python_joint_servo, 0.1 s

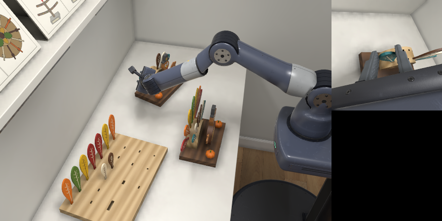R joints 3 78 46 -81 47 -128, 775 -202 141, 46 -75 -47, -21 -61 76, 33. Torso joints 577. Base. Camera 383 1001 1096, 16 -72 -68, -98 -22 0
arm.servo_j([0.057, 1.354, 0.807, -1.417, 0.820, -2.241])
arm.gripper.move(0.033)
torso.move(0.577)
base.move(0.000, 0.000, 0.000)

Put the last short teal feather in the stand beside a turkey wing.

arm.servo_j([0.066, 1.360, 0.811, -1.430, 0.811, -2.228])
arm.gripper.move(0.022)
